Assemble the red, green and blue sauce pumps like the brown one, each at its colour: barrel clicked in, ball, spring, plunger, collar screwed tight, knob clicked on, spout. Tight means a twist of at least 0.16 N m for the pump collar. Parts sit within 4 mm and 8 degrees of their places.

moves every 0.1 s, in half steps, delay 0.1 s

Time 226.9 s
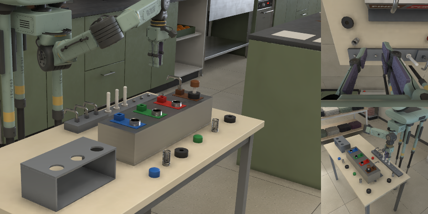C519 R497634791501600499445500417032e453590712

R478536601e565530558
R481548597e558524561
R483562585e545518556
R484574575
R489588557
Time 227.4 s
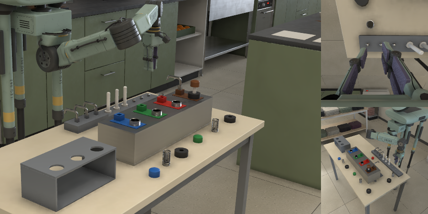C519 R491647816500600499445499417032e468594728

R492594539
R495582520502500502500
R498558508
R500530502
hold
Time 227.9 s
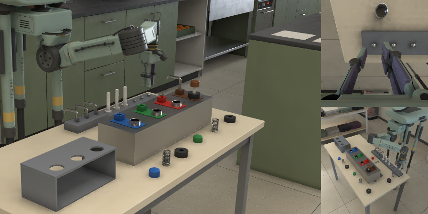C519 R489667824499600500445499417032e474602735

hold
hold
hold
R502522500
R502542502500500498500
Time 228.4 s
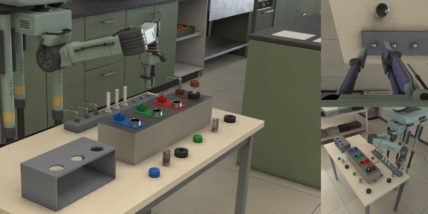C519 R490667824500600500445500417032e474602735

R500550502
R500542500
R500526500
hold
hold
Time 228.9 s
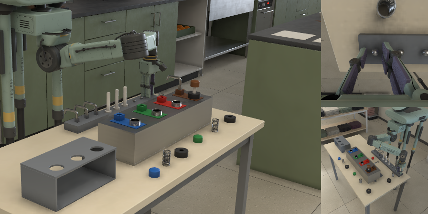C519 R490678824500600500445500417032e476607735

R500498500500500500477
hold
hold
hold
hold
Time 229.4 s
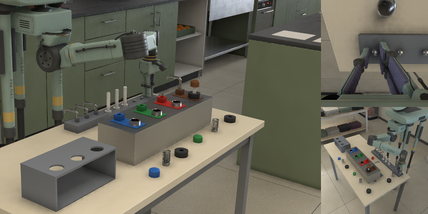C519 R490677824500600500445500417016e476607736

hold
hold
hold
hold
hold
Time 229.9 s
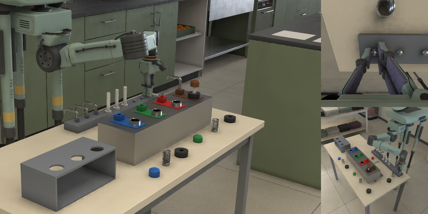C519 R490677824500600500445500417013e476606736

R500478500e498498496
R500452498
R502426494
R505408488
R507402476
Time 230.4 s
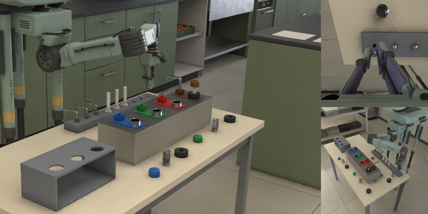C519 R490665823501600500445500417013e474603735

R508406463
R513412449
R516420437e468482460
R522430425
R523444419
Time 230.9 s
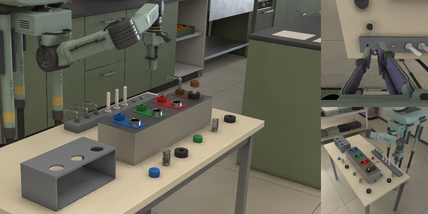C519 R493641811501600500445501417013e466594726

R525454410
R525464408
R527474404
R527480402
R526486400
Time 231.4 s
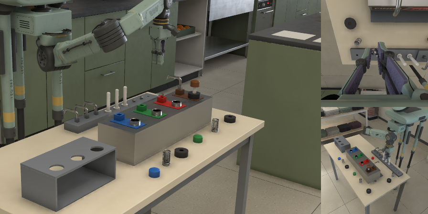C519 R500631786500600500445501417013e455593713

R527490402e468520460
R528492400
R529494402e460498470
R528494400e452482475
R528494398
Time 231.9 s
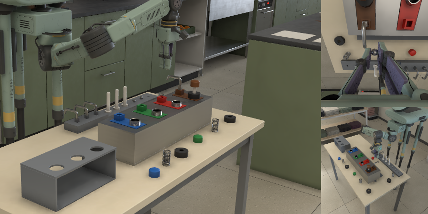C519 R508628759500600500445500417013e446597702

R528500400
R527512402
R527528404
R523544415e477506485
R518566435e477510483
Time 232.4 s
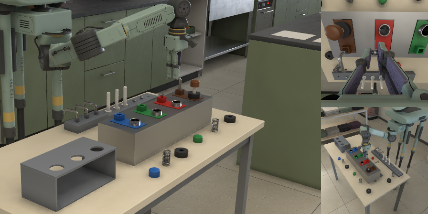C519 R515632732500600500445500417013e438599696

R512578457e487526483
R507574480
R504556494
R500526502
hold
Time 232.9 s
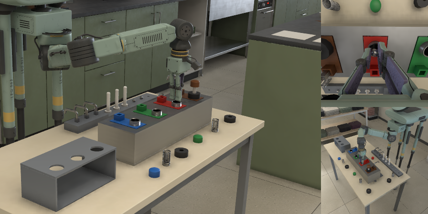C519 R518649724500600500445500417013e435604693

R500502500
hold
R500500500
hold
hold
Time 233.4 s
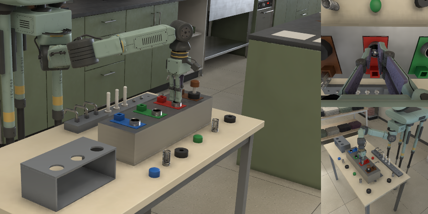C519 R518649724500600500445500417013e434605692

R500498500
hold
hold
hold
R500500500500500500512
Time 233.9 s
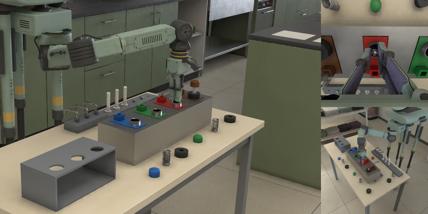C519 R518649724500600500445500417013e434605692

hold
hold
hold
hold
hold
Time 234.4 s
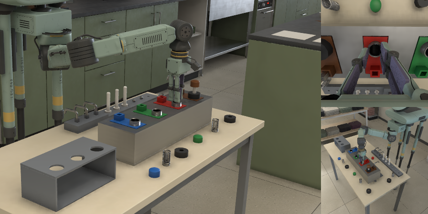C519 R518649724500600500445500417025e434605692

hold
hold
hold
hold
hold
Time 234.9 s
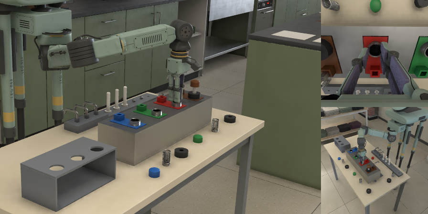C519 R518649724500600500445500417025e434605692

R500496500
R498478502
R496454506500500500506
R489432525
R481424549
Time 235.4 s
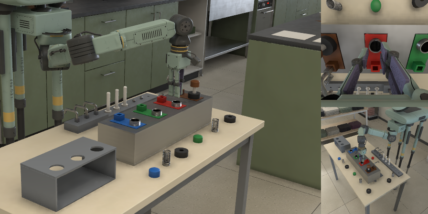C519 R517642725500600500445500417028e435602693

R472438572
R467458586
R463478592
R461490596
R460498600
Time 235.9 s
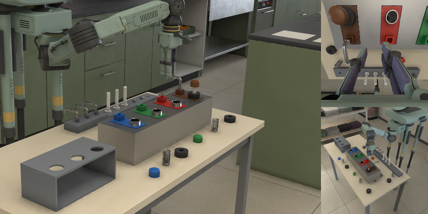C519 R508630747501600499445500417032e435593698

R460502600e523488521
R462506600
R463506598
R460508600e542498530
R460514600e552516529
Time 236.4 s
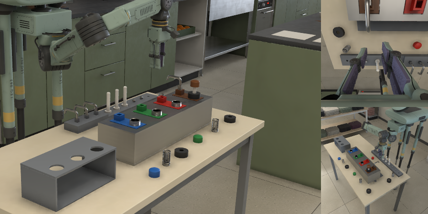C519 R498630774501600499445500417031e441588704

R463524596e550510533
R465530592e554514539
R465540588e560528541
R467554586e557526543
R470568576
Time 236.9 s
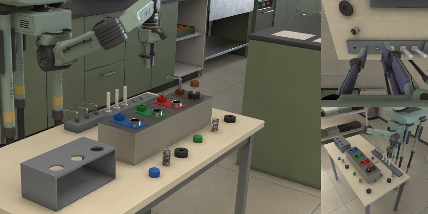C519 R487639799500600499445500417031e456591714

R474580564
R483590545
R488594531
R493576516
R498554506
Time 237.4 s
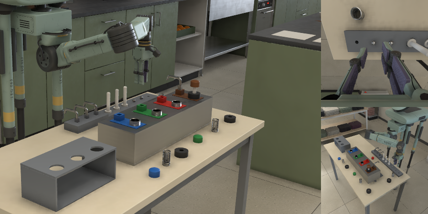C519 R482662812500600499445499417031e466597723

R500528500502500500500
hold
R500500500
R500500500
hold
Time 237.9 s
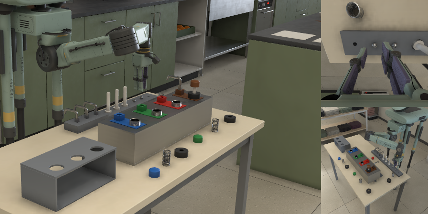C519 R482667813500600500445500417031e467600723

hold
hold
R502500500
hold
hold
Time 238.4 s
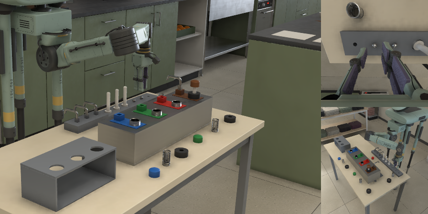C519 R482667813500600500445500417031e467600723

hold
R498522500e506516500
R500544500
R500552500
R500542500
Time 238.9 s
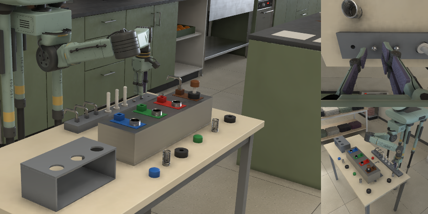C519 R482673813500600500445500417032e468603723

R500524500
R500508500
hold
R500500500500500500478
hold
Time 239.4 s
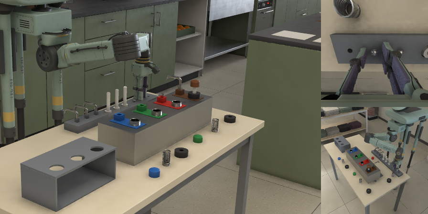C519 R482678813500600500445500417031e469605724

hold
hold
hold
hold
hold
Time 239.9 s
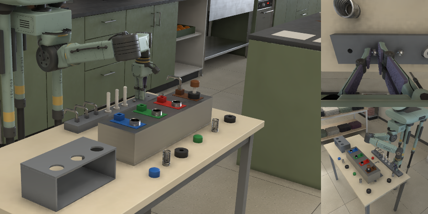C519 R482678813500600500445500417014e469605724

R500500500500500500495
hold
hold
hold
hold
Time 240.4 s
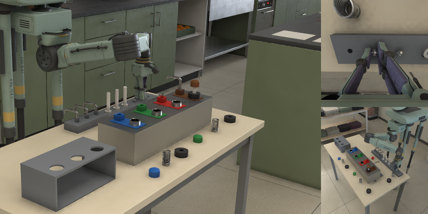C519 R482678813500600500445500417013e469605724

R500476500
R500448496
R503424482
R506414464
R509420441e455480454
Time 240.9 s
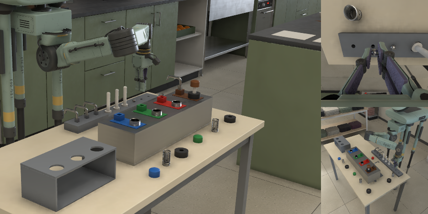C519 R482665810501600500445501417013e467601722

R512432421e447492441
R513452407e440502435
R516464397
R516476395
R516482393
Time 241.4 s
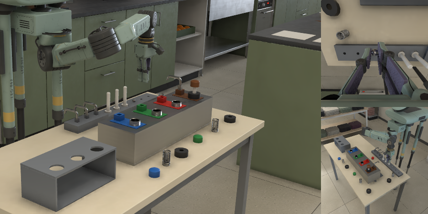C519 R486650787500600501445501417013e451599706

R516484393
R516484393
R516486395
R516486391e436502470
R514486395e435486478
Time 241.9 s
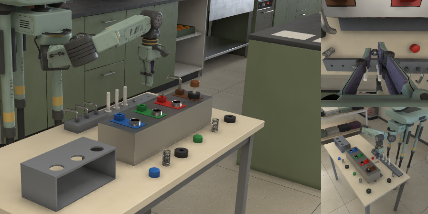C519 R490646758500600501445501417013e433603692

R516484395
R516484397
R516484393e455490491
R516486395e456474496
R516484393
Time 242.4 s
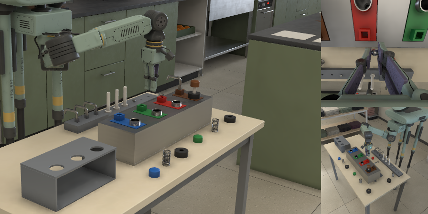C519 R494642729500600501445501417013e418602687

R516486393
R516494395
R516512401
R513534415
R509550447
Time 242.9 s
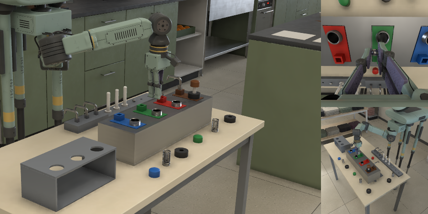C519 R499641702500600501445501417013e413602686

R503550482
R502530500
hold
R500502502
hold
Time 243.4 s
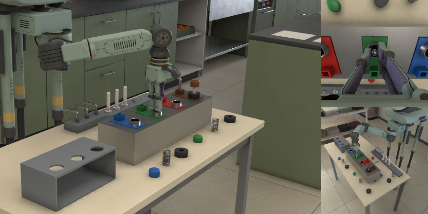C519 R499649697500600500445500417013e412606684

R500500502500500500512
hold
hold
hold
hold
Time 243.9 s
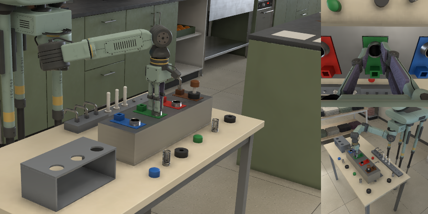C519 R499650697500600500445500417025e412606684

hold
hold
R498478504
R497458514500500500506
R490456543
